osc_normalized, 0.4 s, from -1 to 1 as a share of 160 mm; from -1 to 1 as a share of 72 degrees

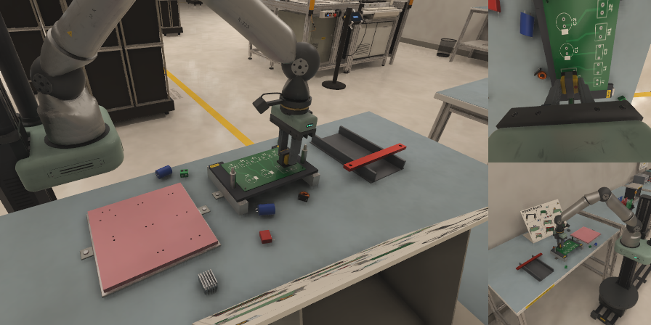R 473 -400 79, -1 0 -100, 0 100 0, 31. Base. Camera 70 -850 460, 43 70 -56, 86 -51 2

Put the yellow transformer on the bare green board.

[0.000, 0.000, -0.047, -0.001, -0.010, 0.000, 0.55, 0.000, 0.000, 0.000]
